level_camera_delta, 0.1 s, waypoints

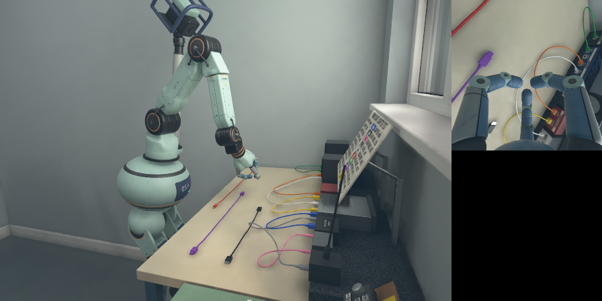R 116 395 1289, 45 78 43, 89 -43 -15, 15, tips 0 -16 133, 13 7 133, -13 8 133. Base. Camera 487, -1 21 98, 100 3 0

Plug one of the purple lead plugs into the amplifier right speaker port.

R469517481501483508501t500501499i500500500m500500500 B500500500
